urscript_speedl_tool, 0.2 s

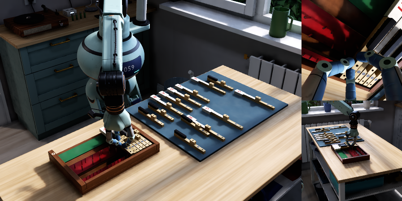R -116 773 988, 3 99 10, 72 -9 69, 10, tips 0 -3 144, 18 8 146, -16 6 146. Base. Camera 837, -1 52 85, 100 1 0

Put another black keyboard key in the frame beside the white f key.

speedl(in_tool([0.005, 0.004, 0.023, 0.01, -0.13, 0.06]), a=5)
rq_move(255)
set_thumb([0.000, 0.000, 0.000])
set_index([0.000, 0.000, 0.000])
set_middle([0.000, 0.000, 0.000])
set_base([0.000, 0.000, 0.00])
